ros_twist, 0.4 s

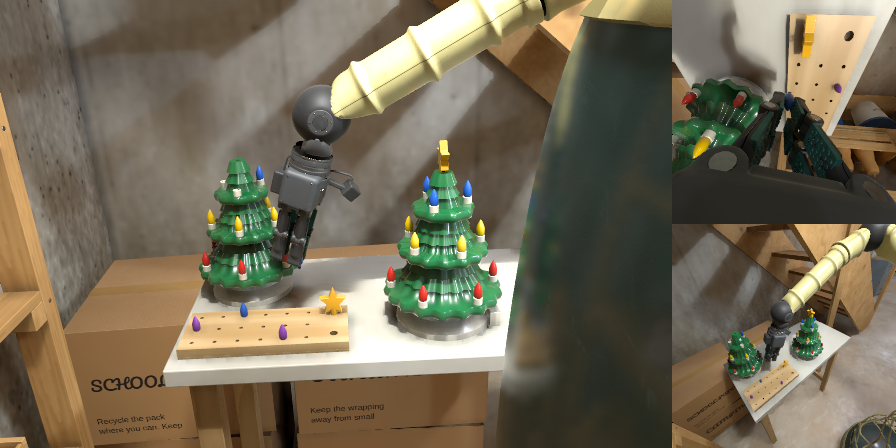R 802 2 129, 20 23 -95, -77 64 -1, 12. Base. Camera -21 276 504, 85 -37 -36, -42 -91 -6

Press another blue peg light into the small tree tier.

twist: {linear: {x: 0.064, y: 0.036, z: 0.230}, angular: {x: -0.01, y: -0.01, z: 1.36}}
gripper: {position: 0.000}
cmd_vel: {linear: {x: 0.000, y: 0.000}, angular: {z: 0.000}}
